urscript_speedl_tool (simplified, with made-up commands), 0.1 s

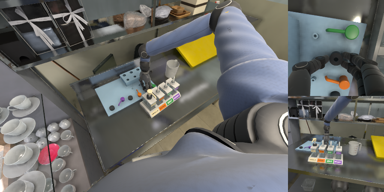R 6 768 665, 0 100 0, 62 0 -79, 35, tips 0 -31 177, 15 28 178, -15 25 179. Head -24 53. Camera 802, 0 80 59, 100 0 0

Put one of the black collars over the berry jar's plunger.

speedl(in_tool([0.004, 0.005, -0.099, 0.00, 0.00, 0.00]), a=5)
rq_move(223)
set_thumb([0.000, 0.037, -0.009])
set_index([0.000, -0.021, -0.002])
set_middle([0.000, -0.016, 0.000])
set_head([0.00, 0.00])
